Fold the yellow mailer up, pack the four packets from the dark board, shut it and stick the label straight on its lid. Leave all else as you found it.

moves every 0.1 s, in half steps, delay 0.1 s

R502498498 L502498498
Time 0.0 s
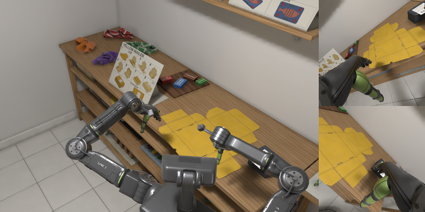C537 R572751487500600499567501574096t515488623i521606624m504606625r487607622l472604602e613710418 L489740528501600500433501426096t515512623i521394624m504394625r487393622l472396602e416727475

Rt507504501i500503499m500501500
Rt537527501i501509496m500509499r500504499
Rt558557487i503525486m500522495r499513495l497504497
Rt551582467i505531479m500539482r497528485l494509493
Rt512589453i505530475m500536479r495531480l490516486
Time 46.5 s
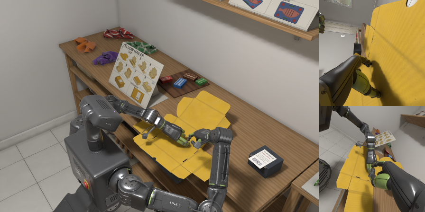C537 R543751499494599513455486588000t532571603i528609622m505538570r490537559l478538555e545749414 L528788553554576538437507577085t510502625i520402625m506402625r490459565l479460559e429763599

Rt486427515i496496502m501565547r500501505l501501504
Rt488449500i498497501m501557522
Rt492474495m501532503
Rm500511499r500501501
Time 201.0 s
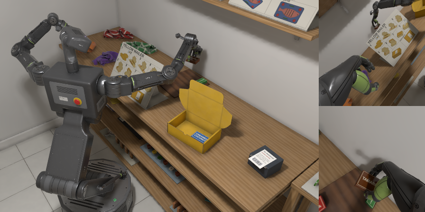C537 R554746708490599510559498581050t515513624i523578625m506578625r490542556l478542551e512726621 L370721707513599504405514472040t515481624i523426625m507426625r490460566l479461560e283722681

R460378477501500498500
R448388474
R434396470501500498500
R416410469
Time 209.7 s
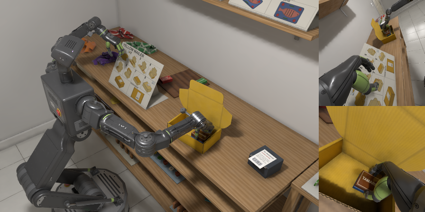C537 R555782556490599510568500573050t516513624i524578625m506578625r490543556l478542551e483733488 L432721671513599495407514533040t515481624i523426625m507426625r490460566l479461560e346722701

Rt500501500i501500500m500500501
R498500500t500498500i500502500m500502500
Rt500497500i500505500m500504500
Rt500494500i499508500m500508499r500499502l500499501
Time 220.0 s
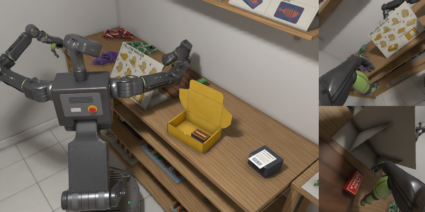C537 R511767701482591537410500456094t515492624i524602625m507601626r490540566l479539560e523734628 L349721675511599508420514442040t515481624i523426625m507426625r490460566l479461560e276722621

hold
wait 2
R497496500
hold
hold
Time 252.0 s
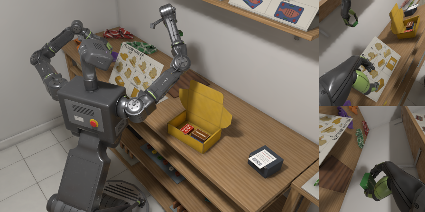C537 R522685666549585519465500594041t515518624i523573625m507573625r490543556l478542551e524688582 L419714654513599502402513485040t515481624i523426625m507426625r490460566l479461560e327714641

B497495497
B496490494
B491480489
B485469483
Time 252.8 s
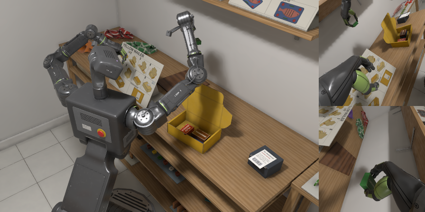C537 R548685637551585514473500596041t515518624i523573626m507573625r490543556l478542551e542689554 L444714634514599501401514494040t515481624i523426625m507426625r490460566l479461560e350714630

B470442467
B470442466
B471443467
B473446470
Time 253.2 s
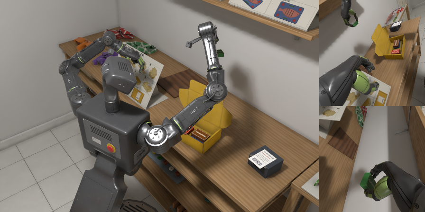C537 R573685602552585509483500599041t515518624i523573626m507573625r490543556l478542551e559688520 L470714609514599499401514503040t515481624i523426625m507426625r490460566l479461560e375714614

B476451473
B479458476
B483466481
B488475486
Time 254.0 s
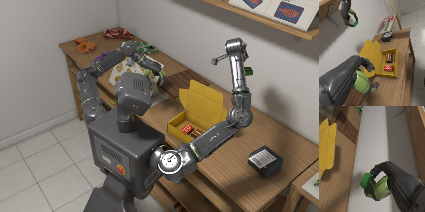C537 R597685563553585504493500600041t515518624i523573626m507573625r490543556l478542551e575688479 L494714581513599498402513513040t515481624i523426625m507426625r490460566l479461560e403714593

hold
hold
hold
hold
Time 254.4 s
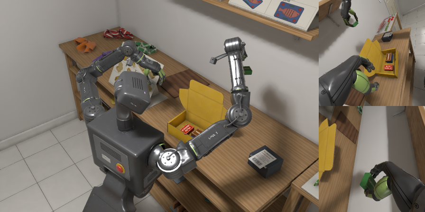C537 R596685564553585504493500600041t515518624i523573626m507573625r490543556l478542551e575688479 L494715582514599498402514513040t515481624i523426625m507426625r490460566l479461560e403714593

hold
hold
E504502
E523511
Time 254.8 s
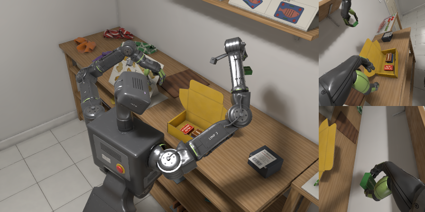C537 R596685564553585504493500600041t515518624i523573626m507573625r490543556l478542551e575688479 L494715582514599498402514513040t515481624i523426625m507426625r490460566l479461560e403714593

E555525
Rt500518497 E588539
E611549
E616552
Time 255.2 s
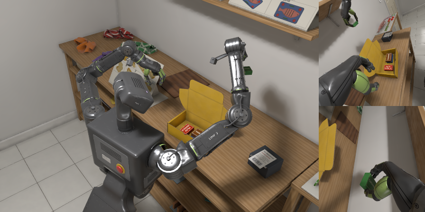C537 R596685564553585504493500600041t515518624i523573626m507573625r490543556l478542551e575688479 L494714581514599498402514513040t515481624i523426625m507426625r490460566l479461560e403714593

E602546
E571532
hold
hold
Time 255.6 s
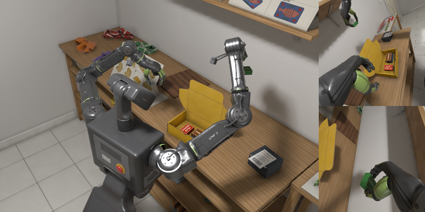C537 R596685564553585504493500600041t515518624i523573625m507573625r490543556l478542551e575688479 L494715582514599498402514513040t515481624i523426625m507426625r490460566l479461560e403714593

hold
hold
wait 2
R494500494
R469514485503492500500
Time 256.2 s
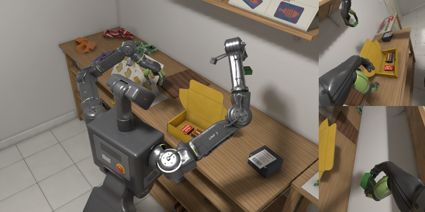C537 R596685564553585504493500600041t515518624i523573625m507573625r490543556l478542551e575688479 L494714582514599498402514513040t515481624i523426625m507426625r490460566l479461560e403714593

R441530476506484500500
R420544468506478500500
R409552468504474502500
R406558471504474502500
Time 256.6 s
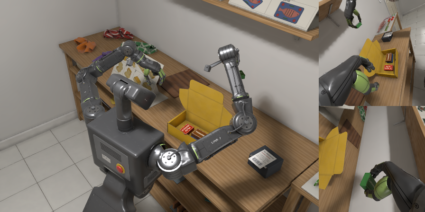C537 R585691560552584512483497598041t515518624i523573625m507573625r490543556l478542551e581695474 L494714582514599498402514513040t515481624i523426625m507426625r490460566l479461560e403714593

R407562475506472503500
R411570480503472503500e516542479
R417576485500472503500e512540486
R422582494500472503500t502518497
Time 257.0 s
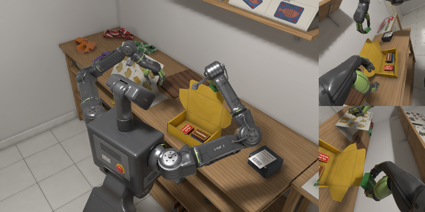C537 R565705555548584525463493593041t515518624i523573625m507573625r490543556l478542551e585704468 L494714582514599498402514513040t515481624i523426625m507426625r490460566l479461560e403714593

R429588504499472501500
R436594514497474500500
R443598521497476500500
R454598530499478499500
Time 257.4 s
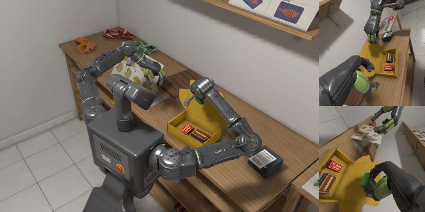C537 R549724557542585533445494583041t515517625i523573625m507573625r490543556l478542551e586715469 L494714581514599498402514513040t515481624i523426625m507426625r490460566l479461560e403714593

R462600536497480497500
R468602542497480497500
R472600546497482497500
R479590545496486496500e482538531
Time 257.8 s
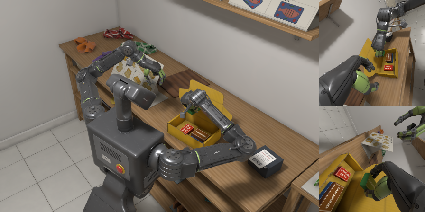C537 R540746565538585538433497574041t515517625i523573625m507573625r490543556l478542551e584728474 L494714582514599498402514513040t515481624i523426625m507426625r490460566l479461560e403714593

R485574536497490497500
R492540521499494499500
R498512504
hold
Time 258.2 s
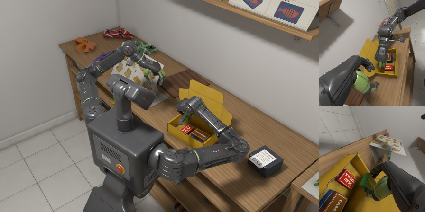C537 R536762573536585538427500568041t515517625i523573625m507573625r490543556l478542551e581735480 L494715582514599498402514513040t515481624i523426625m507426625r490460566l479461560e403714593

hold
hold
L500498497
R503514497
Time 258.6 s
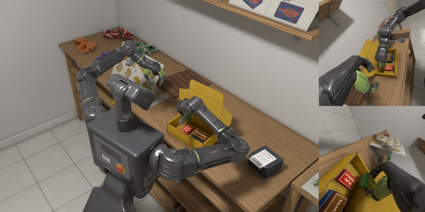C537 R536762573536585538427500568041t515517625i523573625m507573625r490543556l478542551e581735480 L494714582514599498402514513040t515481624i523426625m507426625r490460566l479461560e403714593

R506546497
R507570496500502500500
R504576496
R502564496
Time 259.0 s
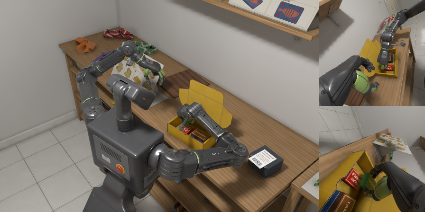C537 R537773573536585538427500569041t515517625i523573625m507573625r490543556l478542551e580740478 L494714582514599498402514513040t515481624i523426625m507426625r490460566l479461560e403714593

R499548496
R499528496t500509499i500496499m500495499
R500510497t499500500i500499500m500499500
R500504497t500498500i500502500m500502500
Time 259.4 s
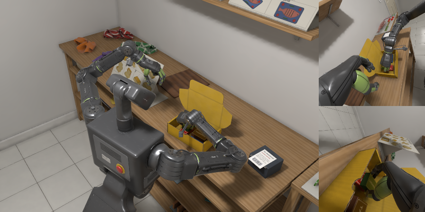C537 R537782573536585539427500569042t515516625i523573625m507573625r490543556l478542551e579746476 L493714581514599498402514513040t515481624i523426625m507426625r490460566l479461560e403714593

Rt501496500i500505500m500505500
Rt501494500i500509500m500509500r500499502l500499501
Ri500508500r500500504l500500503
Rt500498500i500505500r500499504l500499504
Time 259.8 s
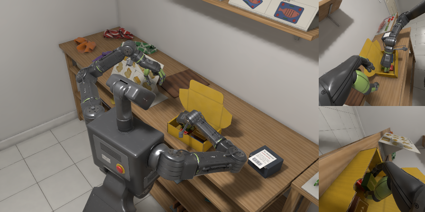C537 R537783573536585538427500569053t515512625i523580626m507580625r490542557l478541552e579746476 L494715582514599498402514513040t515481624i523426625m507426625r490460566l479461560e403714593

Ri500501500m500501500r500497504l501497504
Rt500501500r500497504l501498505
Rr500499505
hold
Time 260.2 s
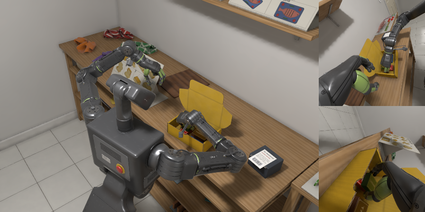C537 R537783573536585538427500569057t515511625i523582625m507582625r490540563l478539557e579746476 L494714581514599498402514513040t515481624i523426625m507426625r490460566l479461560e403714593

Rt500501500r500500502l500500502
Rr500500501
R500484497 L518494496500492497500t500503500i500497500m500497500
R500458497 L551490496503478492500
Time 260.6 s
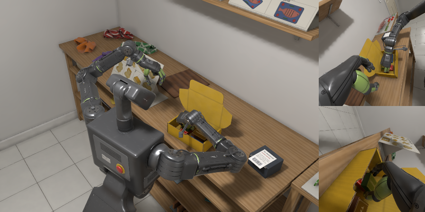C537 R537783573536585538427500569056t515511625i523582625m507582625r490540566l478539560e579746476 L494714582514599498402514512040t515481624i523426625m507426625r490460566l479461560e403714593

R500428497t500497500i500503500m500503500 L581486495506466489500
R500402497 L599482494506460486500
R512400489496502498500t500495500i500505500m500505500 L608480494505456485500
R530420474489508494500 L608482494505454482500
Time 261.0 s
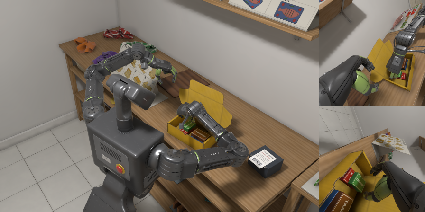C537 R538764572537585537428502569062t515509625i524585626m507585625r490540566l478539560e581736478 L515711581523597506404524484045t515483624i523423625m507423625r490460566l479461560e419709595

R543430456485510493500t500494500i500505500m500505500e519436482 L608482494506454483500
R550426439483508497500t500496500e522440465 L609480493506454483500
R553420428489504503500t500494500i500505500m500506500e522450448 L603480493506456483500
R551420421494500508500e524468430 L594484494507460485500
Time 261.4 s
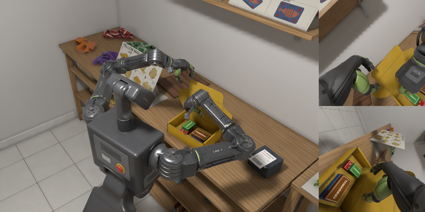C537 R547750562541587527432510572071t515504625i524590626m507590625r490540566l478539560e584726475 L536707581530594517416534458045t515483624i523423625m507423625r490460566l479461560e436704594

R553420419500494511500t500496500i500504500m500504500e522476418 L567488495506470489500
R553424422504490518500
R558426431511484526500 L503496500
R565432444518480533500
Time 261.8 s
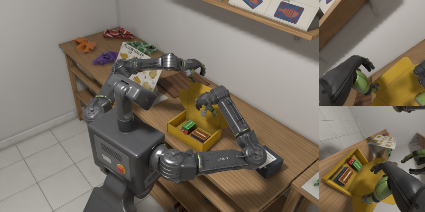C537 R561732544527591532426499567080t515499625i524594626m507594625r490540566l478539560e589721452 L548706581532591525426540446045t515483624i523423625m507423625r490460566l479461560e451700590

R576442461523478539500
R587452481527476543500
R592466501530474546500
R591478521531474545500
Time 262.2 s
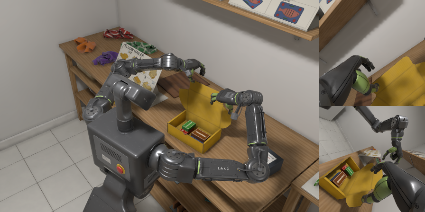C537 R575721539497587549421468552080t515499625i524594626m507594625r490540566l478539560e589725444 L548706581532591525427541446045t515483624i523423625m507423625r490460566l479461560e451700590

R584490533529478542500
R573496539526482536500
R549500534519488526500
R519502517508494512500
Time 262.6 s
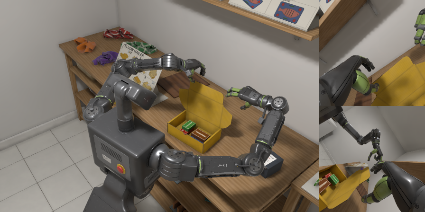C537 R592718546464569563429436530080t515499625i524594626m507594625r490540566l478539560e588731456 L548706581532591525426541446045t515483624i523423625m507423625r490460566l479461560e451700590

hold
hold
hold
hold
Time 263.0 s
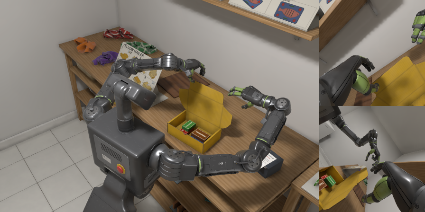C537 R593719547461567563430434528080t515499625i524594626m507594625r490540566l478539560e587731461 L548706581532591525427541446045t515483624i523423625m507423625r490460566l479461560e451700590

hold
R494500503 L498500504
R491498503
R493498501
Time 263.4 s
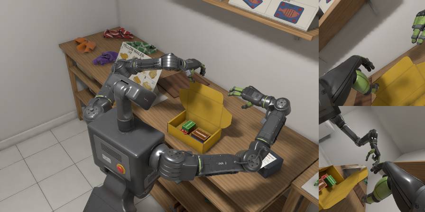C537 R593719548462567563430434528080t515499625i524594626m507594625r490540566l478539560e587731461 L548706581532591525426541446045t515483624i523423625m507423625r490460566l479461560e451700590

hold
hold
L504526504500500497500
L510554510502498496500t500499500
L515566513503498497500t501493499i500502500m500503499r500500499l500500499e501534507
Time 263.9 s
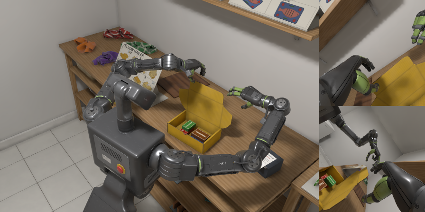C537 R592719548462567563430434528080t515499625i524594626m507594625r490540566l478539560e587731461 L549708582533591525427541446045t515483624i523423625m507423625r490460566l479461560e451702590

L517558515t500495500i500504500m500505500r499500500l500499500
L508534509t500496500i500504500r499500500l500499500
L501510501t500497501i500504501m500504501r500500501l500500501
Li500504500m500504500
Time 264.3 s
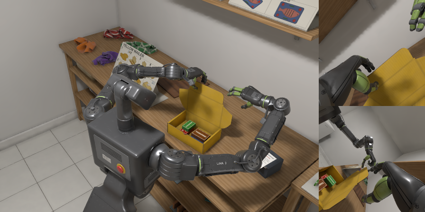C537 R593719548462567563430434528080t515499625i524594626m507594625r490540566l478539560e587731461 L552720585534591526428543445037t515478624i523426625m507427625r490460566l479461560e451708591

Lt500497500i500505500m500505500
Lt500495500i500506500m500505500l500500499
Lt500495500i500505500m500505500
Li500505500m500505500
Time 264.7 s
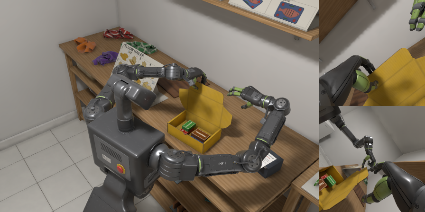C537 R593719548462567563430434528080t515499625i524594626m507594625r490540566l478539560e587731461 L552720584534590526428543446026t515474624i523433626m507433625r490460567l478461560e451708591

Lt500495500i500506500m500505500
Lt500495500i500505500m500505500
Lt500495500i500505500m500505500
Lt500495500i500506500m500505500
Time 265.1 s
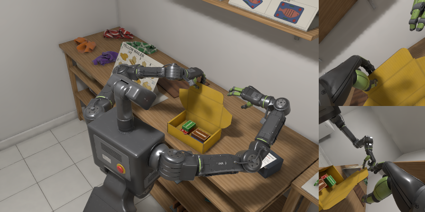C537 R593719548462567563430434528080t515499625i524594626m507594625r490540566l478539560e587731461 L552720584534590526428543446016t515469625i524438626m507438625r490460567l478461559e451708591

Lt500495500i500506500m500505500
Lt500495500i500506500m500505500
Lt500495500i500507500m500505500
Lt500498500i500502500m500505500
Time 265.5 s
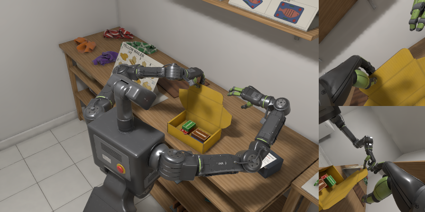C537 R593719548462567563430434528080t515499625i524594626m507594625r490540566l478539560e587731461 L552720584534590526428543446004t515464625i524444626m507444625r490460567l478461559e451708591

Lt501484494i498509496m499506496r500500498l501500499
Lt503470485i496516492m499512492r500500497l501500497
L494500500503500497500t505460477i495521489m498516489
L483500488510500485500t505463478r500500497
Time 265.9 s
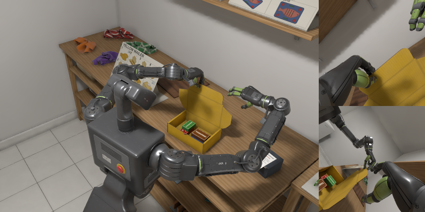C537 R593719548462567563430434528080t515499625i524594626m507594625r490540566l478539560e587731461 L552720584534591526428542445000t516461624i524446626m507448624r490460565l479461558e451708591

L472506477520500472500t504463479i494522489m496517490r500500497l501500498
L463516467529500464500l501499498
L460528464532500458500m498518489r500500497l501499498
L464542465532502458500i495523488r500500497l500500498
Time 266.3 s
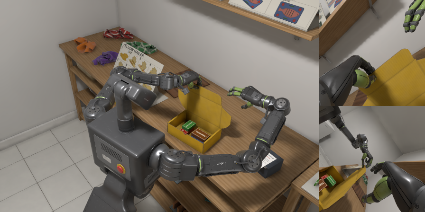C537 R592719547462567563430434528080t515499625i524594626m507594625r490540566l478539560e587731461 L548721580549579538437562453000t516459623i523446626m506448624r490460562l479461555e446714594

R496504504501496499500 L471554472531502460500e486572500
R486522511507482496500 L481566483529500464500t505464479i495523489r500499497l500500498
R476544515514468492500e489506544 L489572491526500467500
R468554519519460488500e485502553 L497570500525500468500
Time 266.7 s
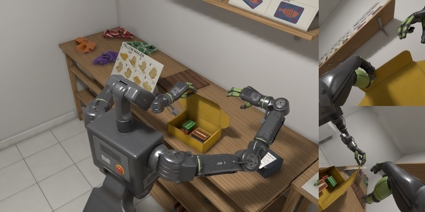C537 R591721548459566563428434522080t515499625i524594626m507594625r490540566l478539560e587732464 L542726574570548553462588471000t516457623i524445626m506446625r490460559l479460553e442728594

R464554518517460486500 L500560503525500471500t505464478i495522490m499518490r499499499l500499499
R463548516513466482500 L501552504522500474500
R467544515508480476500 L501542504516500479500t504470485i497515494m499514493r500499499
R473538515497504465500 L501532504509500492500t502489496i500505498m500505498r501500500
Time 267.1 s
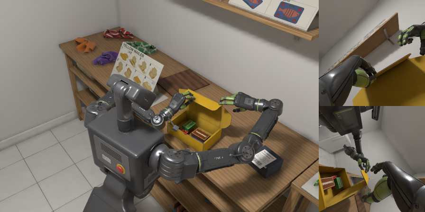C537 R584733552449563558419441493080t515499625i524594626m507594625r490540566l478539560e583733475 L542736574578519559485598488000t514459624i523447626m505446624r490459557l479459552e442742592

R476532515487524457500 Lt500501500i500499500m500501500l500501501
R486516508491522470500 Lt499503500i499498500m499499500
R496504501497510489500 Lt500504499i500496499m499497499
Lt500514500i501486499m500487499r499501502l500500502
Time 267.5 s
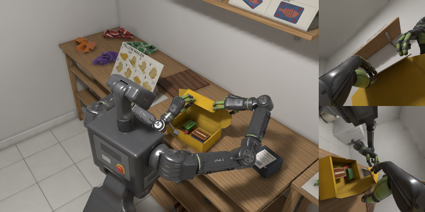C537 R580740554471576558407463502080t515499625i524594626m507594625r490540566l478539560e585735469 L543739575579512560490599493003t515462624i524444626m506444626r491459557l478460552e442745591

R499498499 Lt500513500i500485498m499485499r499501506
Li500486498m499486499l501501505
L499498499500500500500t500503500i499495499m500495500r500500503l500500503
Ri501497500 Li499501501m500502501r500500502l500500503
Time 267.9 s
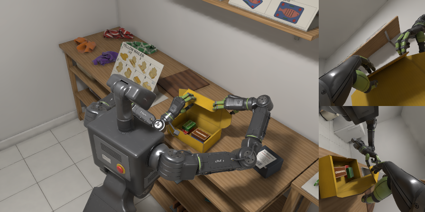C537 R580740554472577558407464503081t515499625i523596625m507594625r490540566l478539560e585735468 L543740575579514560489599492030t515474624i524429624m506429624r490460562l478460555e442745591

Li499504501r500500502l500500502
Ll501501503
Ri501496501 L496498498t500503500i500499500m500499500r500500502l501500502
L478492485496500504500r500500502
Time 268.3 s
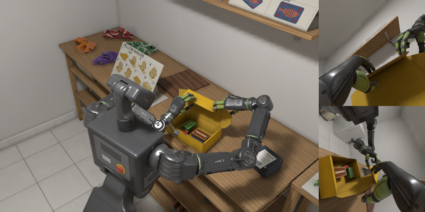C537 R580740554472576558407463503081t515499625i524596625m507594625r490540566l478539560e585735468 L543740575579514560489599492029t515475624i523431625m506431625r490460564l478461558e442745590

R497500500499502499500i500495501 L457482472490502512500t500505500i500495500m500495500e479484509
R494504500497506497500 L452468485482510528500t500504500e451450521
R493506501494512497500 L460456508475520540500t500505500i500496500m500495500e419418531
R491508503493516498500i500495501 L464452520472526546500t500504500i500496500e402396525
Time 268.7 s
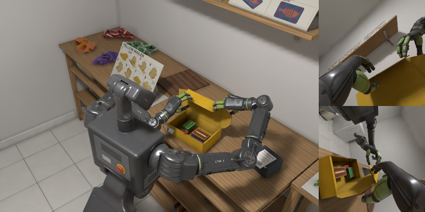C537 R580740554473577558407464505081t515499625i524595625m507594625r490540566l478539560e585736467 L536737571579527556478596485038t515479624i524427625m506427625r490460566l479461560e437740593

R491510503493516498500 L466456522473528547500m500497500e398388512
R491506503496510498500e502506490 L473458526479530545500t500504500i500496500m500496500e400396496
Ri500499500e502498493 L479464533485532542500e411408485
L485468536488530536500t500506500i500495500m500495500
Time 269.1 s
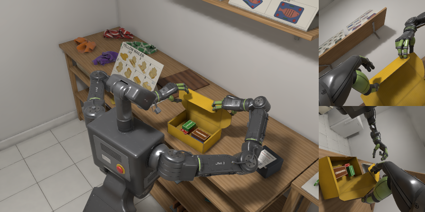C537 R579741554479579557408465515079t515499625i524591626m507594625r490540566l478539560e586737463 L529728575571564529439577479047t515484624i524422625m506422625r490460566l479461560e411713595

R499504501i500501500 L488472531491524528500
Ri500502500 L492478524492520524500
L494482522492520524500e486422477
L492482521494520522500t500503500i500497500m500497500
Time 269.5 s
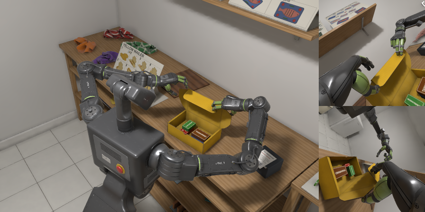C537 R579742554479579557408465515079t515499625i524592626m507594625r490540566l478539560e586736463 L527724580560578515423562487056t515489624i524418625m506418625r490460566l479461560e405703592

R497500500i500501500 L492482521497518517500
L494486520498518513500e505466487
L495488518500518511500e507498502
L495490515501520513500
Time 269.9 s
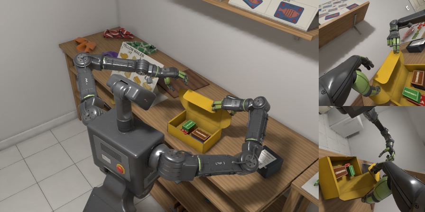C537 R579742554479579557408465515080t515499625i524594626m507594625r490540566l478539560e586737463 L525721585550586504414550498061t515492624i524415625m506415625r490460566l479461560e405689587

L498496513506528506500t500503500i500497500m500497500
L498506513511540495500
L500514517514548486500t500505500i500494500m500494500
L500516520519554482500i500496500
